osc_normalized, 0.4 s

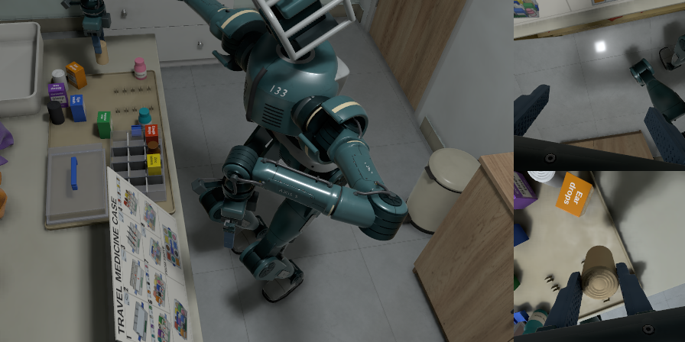R 360 -550 964, 0 0 -100, -57 -82 0, 39. L 381 268 1022, 0 0 -100, -72 -69 0, 110. Base. Camera 783 780 2008, -42 -48 -77, -82 57 9

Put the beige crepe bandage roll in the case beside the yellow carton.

[0.079, 0.532, 0.041, -0.007, -0.007, 0.051, 0.36, 0.000, 0.000, 0.000, 0.000, 0.000, 0.000, -1.00, 0.000, 0.000, 0.000]
